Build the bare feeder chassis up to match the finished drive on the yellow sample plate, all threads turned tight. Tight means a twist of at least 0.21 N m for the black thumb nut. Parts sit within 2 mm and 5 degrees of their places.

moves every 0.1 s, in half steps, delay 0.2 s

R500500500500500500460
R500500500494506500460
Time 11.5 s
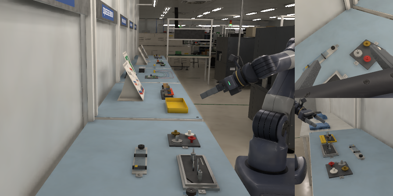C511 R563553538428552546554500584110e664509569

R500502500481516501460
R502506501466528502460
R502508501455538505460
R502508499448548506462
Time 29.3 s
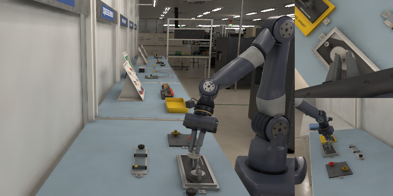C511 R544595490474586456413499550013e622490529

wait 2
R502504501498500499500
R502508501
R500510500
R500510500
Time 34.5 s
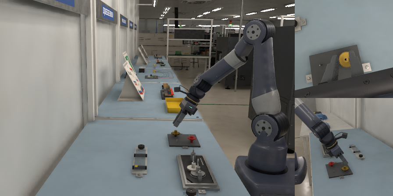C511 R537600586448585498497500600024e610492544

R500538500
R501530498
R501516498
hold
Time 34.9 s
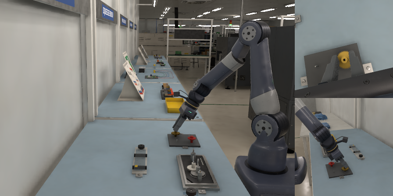C511 R537606586449586499498500600024e607493547

R502500501
hold
hold
R500498500500500500476
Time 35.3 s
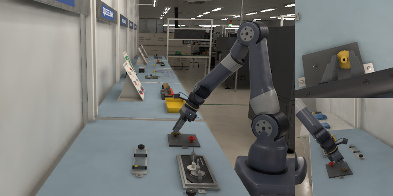C511 R537607586449586499498500600024e606494548

hold
hold
R500500500
R500496500
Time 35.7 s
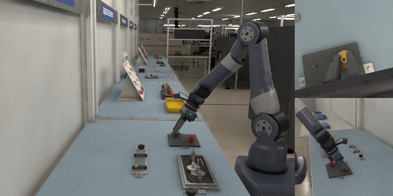C511 R537607586449586499498500600013e606494548

R500476500500498500500
R501450498500494500500
R503428484500482500500
R504420466500472500500
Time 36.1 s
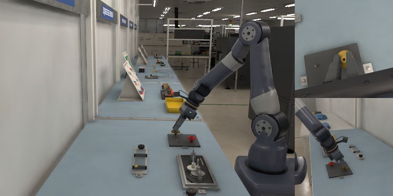C511 R537602586449586498496500600013e609492545

R508436438500468500500
R511460414500466500500
R513482400499468502500
R514494396498470501500
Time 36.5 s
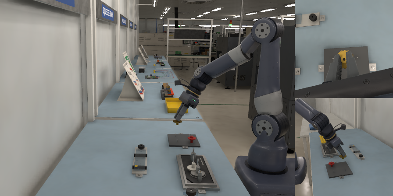C511 R538590576450586489477499597013e616490538

R515500394498470499500
R513500391500470500500
R513500393500472500500
R515498392498472499500
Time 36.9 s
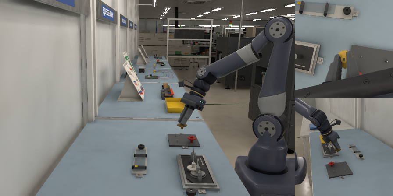C511 R541588553454586478455499589013e625490530

R515500392498470499500
R515500392498470499500
R515500394498472499500
R515500392498470501500
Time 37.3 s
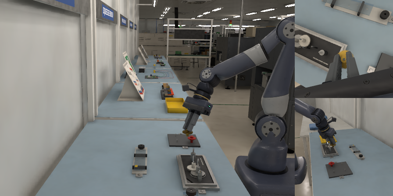C511 R544589530460586469437499578013e632490527

R515500392498470501500
R516504398498472499500
R512514416498476499500
R510524438498480499500
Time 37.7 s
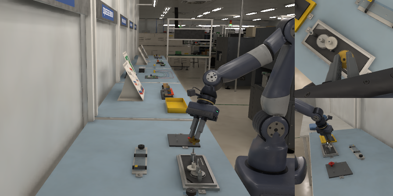C511 R548589507468586461422499562013e635490529

R506524466498488499500
R501520490
R499512502
R499508502
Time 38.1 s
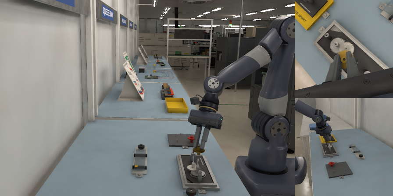C511 R549593496473586457415500552013e630490530

hold
R500502500
hold
hold
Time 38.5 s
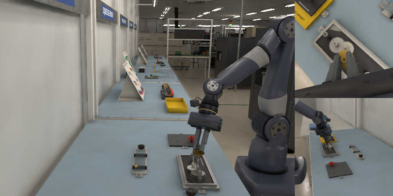C511 R549595496473586457415500552013e628490530

R501502502
R501506502
R500508500
R500510500
R499510502
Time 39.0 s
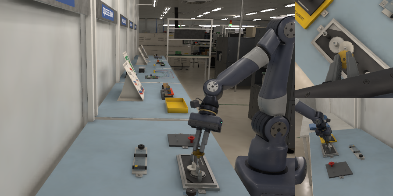C511 R549596496473586457415500552013e627490530

R499510502
R500508500
hold
hold
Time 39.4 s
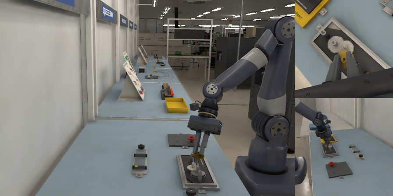C511 R549598496473586457415500552013e625490530

hold
R499508502
R501516502
R502524501
R500528500
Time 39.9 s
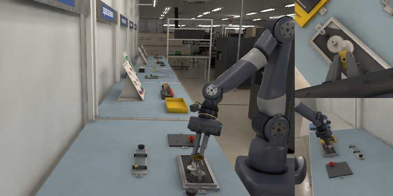C511 R549600496473586457415500552013e624490530

R500524500
R500516500
R500508500
hold
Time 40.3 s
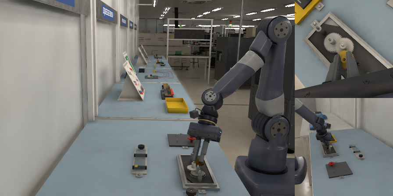C511 R549605496473586457415500552013e618490529

hold
R500500500500500500511
hold
hold
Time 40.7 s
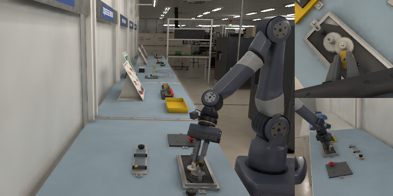C511 R549606496473586457415500552013e617490529

R501500502
R501496502
R499472502500504500500
R500448508500510500500
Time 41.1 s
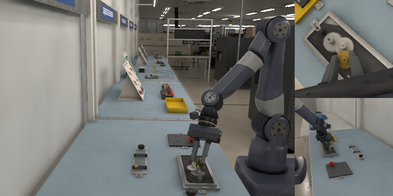C511 R549606496473586457415500552024e617490529

R502438530500522500500
R501446554500532500500
R501466580500536500500
R503484603500536500500
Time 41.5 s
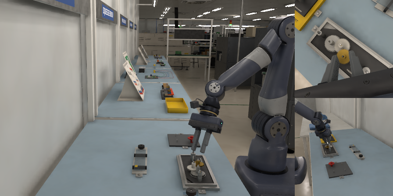C511 R549595500468586460422500562024e629490530

R506496612500536500500
R507500617500536500500
R507502617502536501500
R506502619502536501500
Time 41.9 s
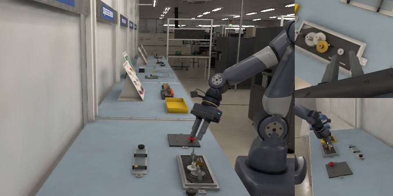C511 R551592522458586469441500581024e640491527

R506502619502536501500
R506504619502538499500
R508510615502536499500
R506520606500534500500
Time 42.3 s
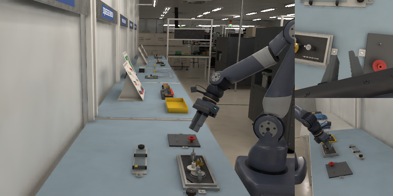C511 R552592546451585482465500593024e638491522

R504534576502526501500
R503542538502516499500
R502530515
R500510506500504500500
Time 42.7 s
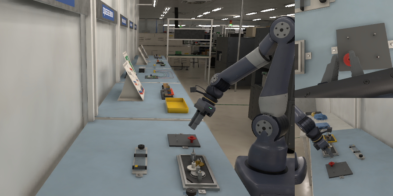C511 R554598566449585493487500599024e627490527

hold
hold
R501516498
R499532498502498499500
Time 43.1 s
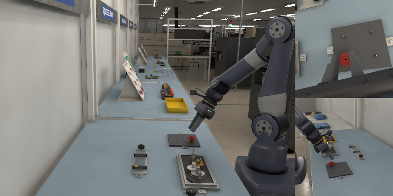C511 R554599566448585494488500599024e626490528

R498536499
R498530501
R500518500
hold
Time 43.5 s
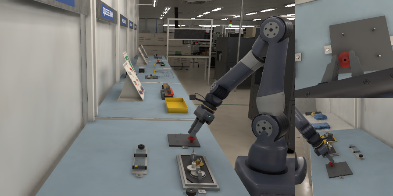C511 R553605566449586495487499599024e622490532

hold
hold
R500500500500500500476
hold
hold
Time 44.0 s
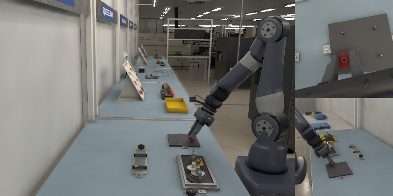C511 R553607566449586495487499599024e620490534

hold
R499496502
R499476502498498499500
R501452498498494499500
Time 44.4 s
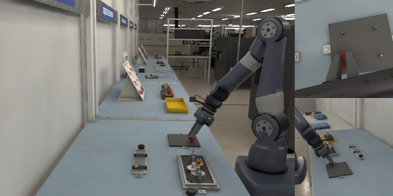C511 R553607566449586495487499599013e620490534

R500432487500484500500
R498424472500472500500
R494436448500466500500
R491458424500466500500
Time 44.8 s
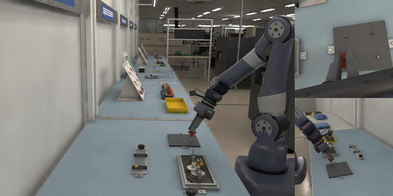C511 R553598565449586491482499598012e626490528

R488480407500468500500
R486494398498470501500
R488500394498470501500
R488500394498468499500
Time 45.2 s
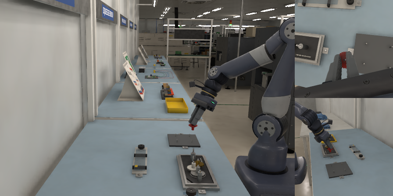C511 R552588550453586480458498591012e636491522

R487500396498470499500
R487500396498470501500
R488502394498470501500
R488506399498470499500
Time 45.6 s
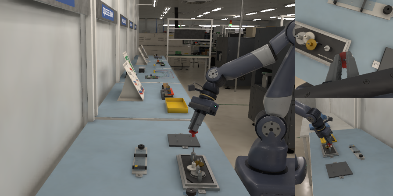C511 R549588527459586470439499579012e640491525

R491516418498474499500
R493524438498478501500
R498524466
R499520489
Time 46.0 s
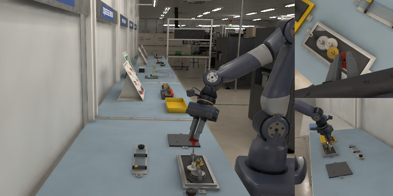C511 R546589507467586462424499565012e634490530

R500514500
R499508502
R500504500
hold
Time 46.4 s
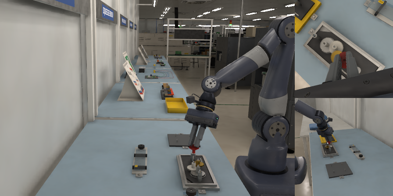C511 R546594502468586460421499561012e629490530

hold
hold
R501504502501498498500
R501508502
R499510502499500498500
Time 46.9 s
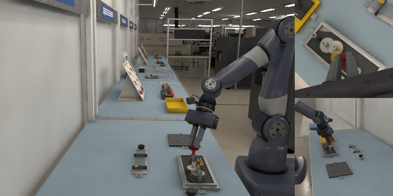C511 R546594502468586460421499561012e628490530

R499510502
R499510502
R500512500
R502508501
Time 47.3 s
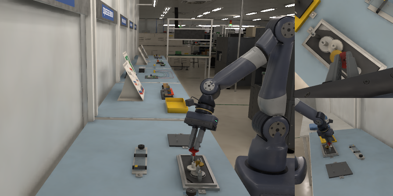C511 R546596502470586459420500560012e626490530

hold
hold
R499508502
R499518502
